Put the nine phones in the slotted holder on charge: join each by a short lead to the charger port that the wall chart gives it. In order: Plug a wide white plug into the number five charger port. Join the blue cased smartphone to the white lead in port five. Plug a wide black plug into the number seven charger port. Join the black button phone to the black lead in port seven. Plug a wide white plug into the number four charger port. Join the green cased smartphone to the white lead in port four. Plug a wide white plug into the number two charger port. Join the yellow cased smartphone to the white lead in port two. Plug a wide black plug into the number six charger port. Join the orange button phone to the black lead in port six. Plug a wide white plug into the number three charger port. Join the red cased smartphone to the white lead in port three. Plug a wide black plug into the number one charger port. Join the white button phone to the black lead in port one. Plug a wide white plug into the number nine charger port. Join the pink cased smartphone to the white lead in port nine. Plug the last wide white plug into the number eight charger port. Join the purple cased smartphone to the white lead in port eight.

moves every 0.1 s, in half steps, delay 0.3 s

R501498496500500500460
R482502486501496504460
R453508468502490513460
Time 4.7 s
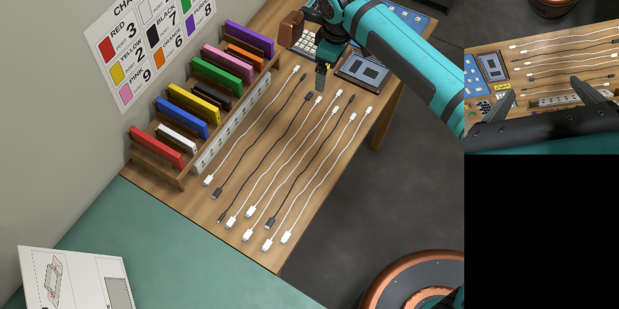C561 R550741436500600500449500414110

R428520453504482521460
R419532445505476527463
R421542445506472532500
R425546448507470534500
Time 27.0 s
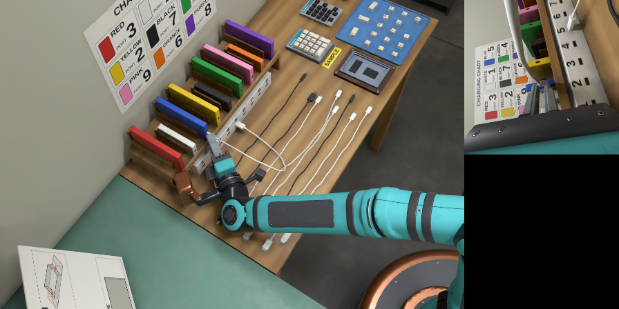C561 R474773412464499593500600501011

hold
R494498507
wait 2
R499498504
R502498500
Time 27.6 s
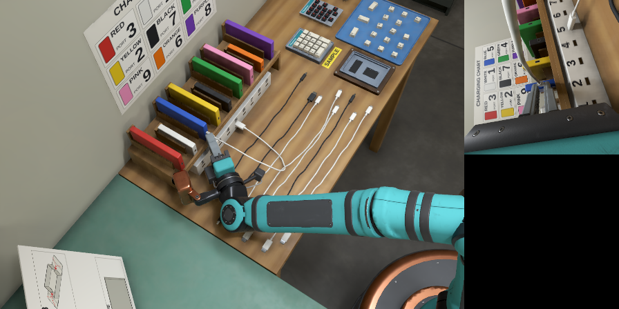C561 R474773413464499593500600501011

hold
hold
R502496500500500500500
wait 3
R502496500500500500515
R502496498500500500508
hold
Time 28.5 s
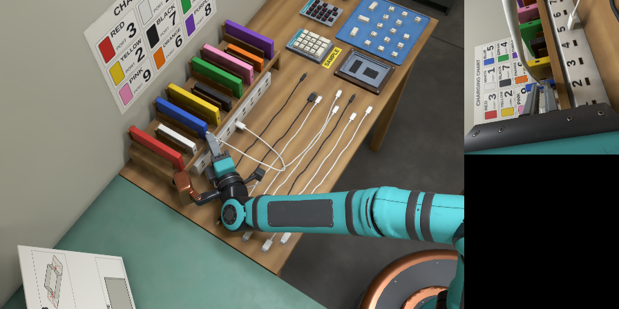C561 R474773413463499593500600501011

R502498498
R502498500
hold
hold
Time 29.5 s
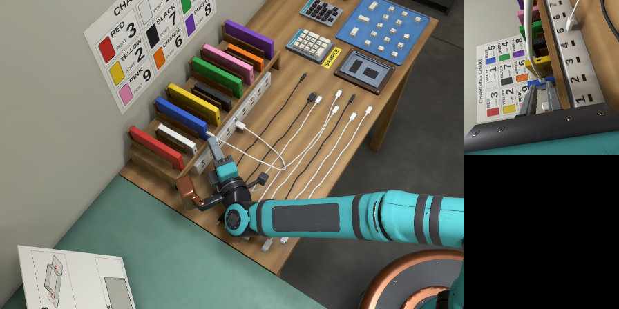C561 R478769404461499592498600500019

R518460479476474505500
R511482484473472503500
R505498485473472501500
R503508486472472498500
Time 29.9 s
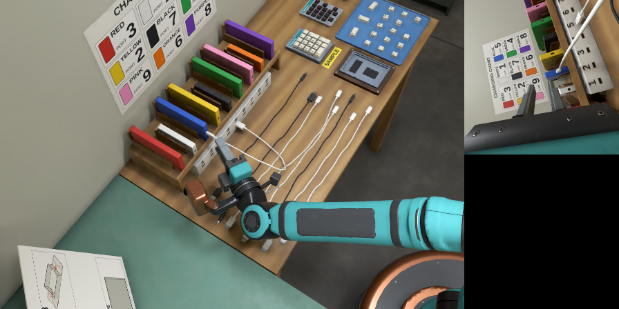C561 R482759399449506586493599489025

R503514486472472496500
R503514486470472496500
R501516486471474494500
R501518486471474494500
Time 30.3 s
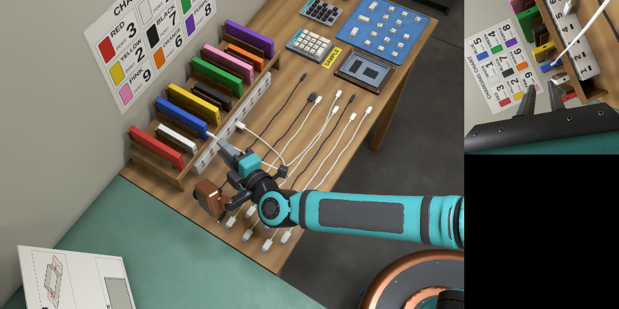C561 R482761397435521573498596471025

R501518486471476494500
R503518486471476494500
R500516488473480492500
R500512490476482495500
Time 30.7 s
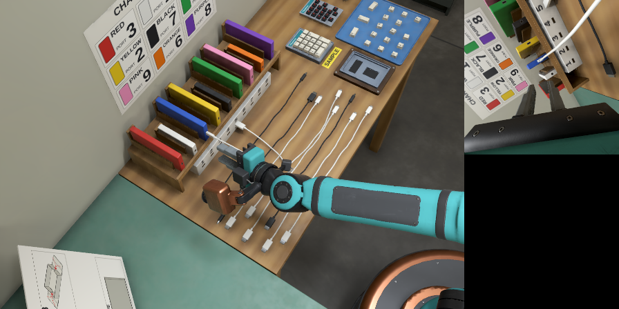C561 R482765394425535556507588454025

R498510491479484494500
R502514490477482493500
R502516490473480491500
R502516488471478490500
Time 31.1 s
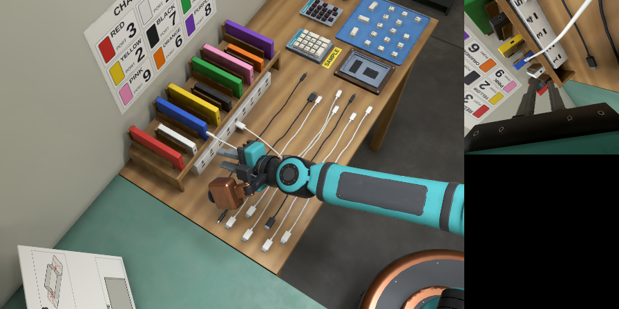C561 R482767392421545541516580443025

R500516488469478490500
R501518486470478488500
R501516486470478488500
R500516488470478488500
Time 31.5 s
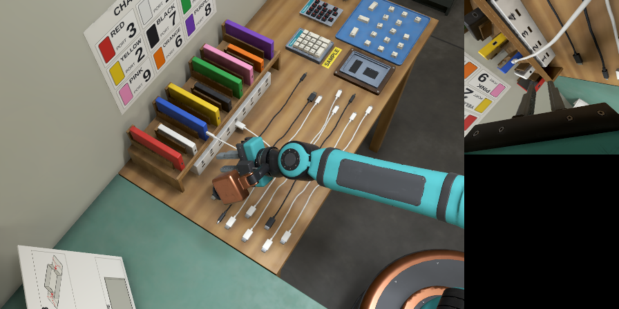C561 R482771391420555523527569433025

R500516488470478488500
R500516488470478486500
R500516488470478486500
R500516490470480486500
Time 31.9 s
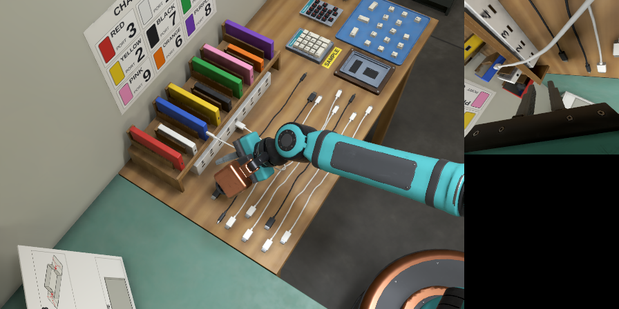C561 R481774388423564498544551426025

R500516490470480486500
R500516488470478486500
R500518490470478486500
R500520490471478484500
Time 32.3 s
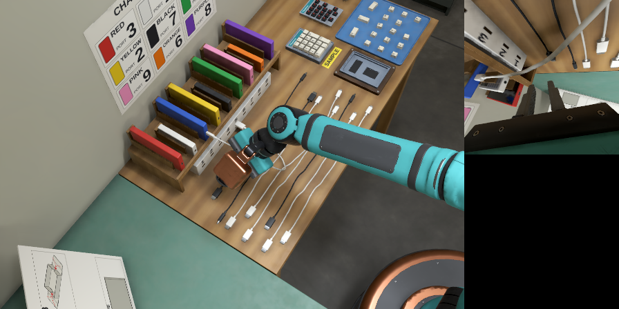C561 R481777386430568479556534424025

R500522490473480484500
R500524492475482485500
R500524492478484487500
R499518496484488491500
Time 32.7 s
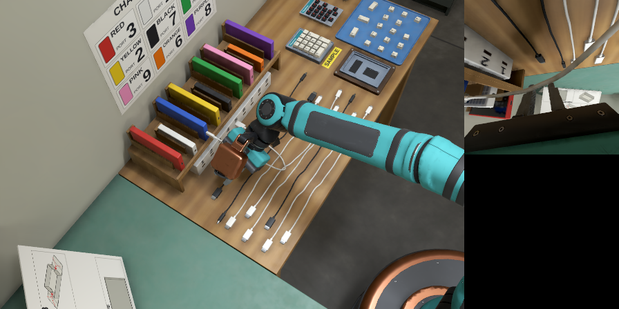C561 R481781385441568457568514428025

R501512496489492494500
hold
R502502498
hold
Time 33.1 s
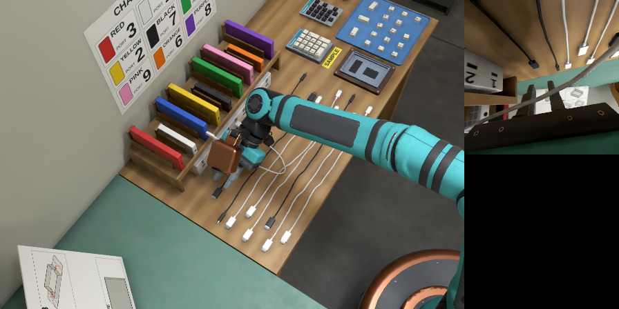C561 R481785384449566445574502433025

hold
R500498498
hold
hold
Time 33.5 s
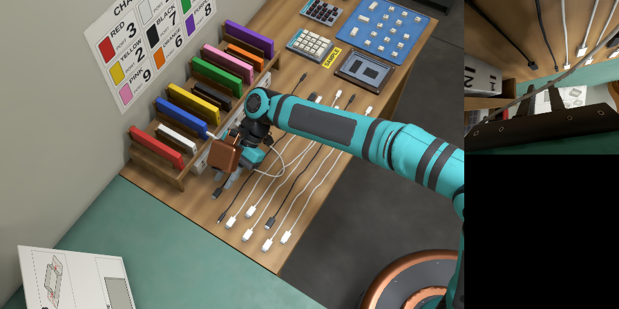C561 R481786384450566444575501433025

hold
hold
R498498498
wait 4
R492518498
R482536498498502500500
R476550497
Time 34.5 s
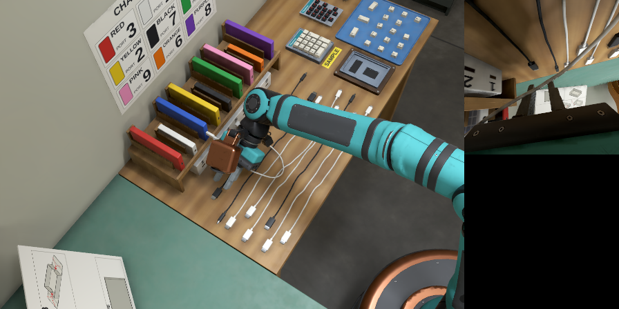C561 R481786384450566444575501433025

R480548496498502500500
R489540496
R495528495
R497516495
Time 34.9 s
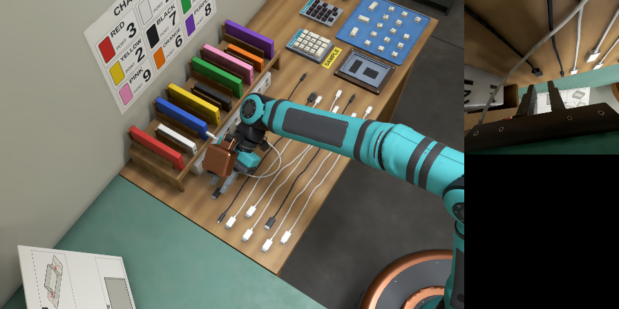C561 R477795384449566444574500432025

R498510498
hold
hold
hold
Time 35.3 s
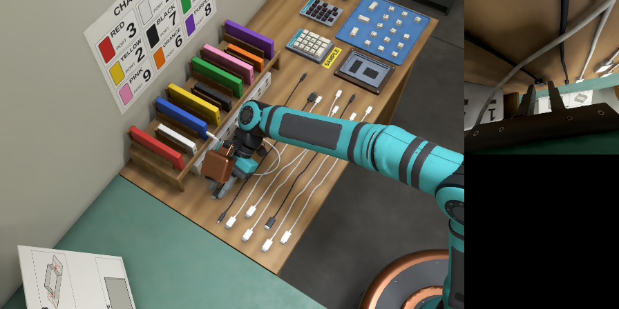C561 R476798383449566444574500432025

R500498498500500500475
hold
hold
hold
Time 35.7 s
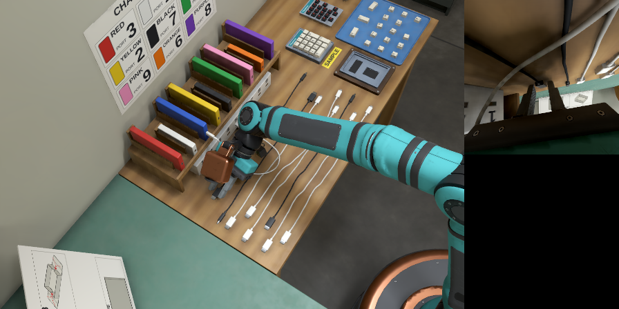C561 R476798383449566445573500432015

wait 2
R514466493
R529438486500504500500
R561420480500510500500
R588430477500518500500
R609444475500524500500
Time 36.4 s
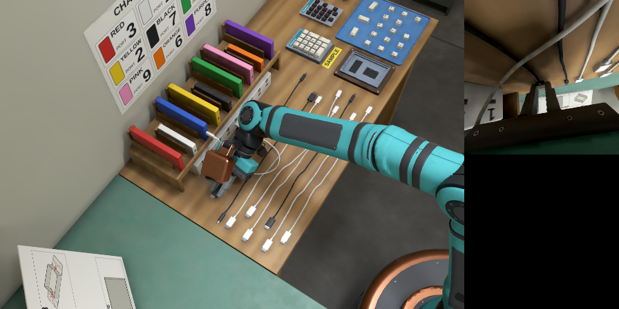C561 R479792382448566445572500431015

R617456475500526500500
R620460473500526500500
R620460479500528498500
R619450487500530498500
